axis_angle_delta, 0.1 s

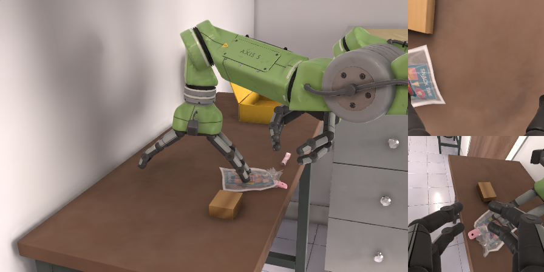R 515 112 869, 11 80 -58, 96 7 28, 36, tips 18 -26 146, 18 26 147, -18 26 146, -18 -27 146. L 679 197 799, 7 9 -99, 83 54 10, 126, tips 18 101 127, 18 -102 129, -18 -103 129, -18 102 129. Base. Camera 138 773 1175, 62 -70 -35, -76 -65 -3

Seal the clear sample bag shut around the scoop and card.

right position: 0.9 0.0 -0.7; rotation: -0.90 0.44 0.00 7.6; gripper: 3.7; thumb: 0.0 0.0 0.0; index: 0.0 0.1 0.0; middle: 0.0 0.0 0.0; ring: 0.0 0.0 0.0
left position: 0.0 0.0 0.0; thumb: 0.0 0.0 0.0; index: 0.0 -0.1 -0.1; middle: 0.0 0.0 -0.1; ring: 0.0 0.0 0.0
base: 0.0 0.0 0.0
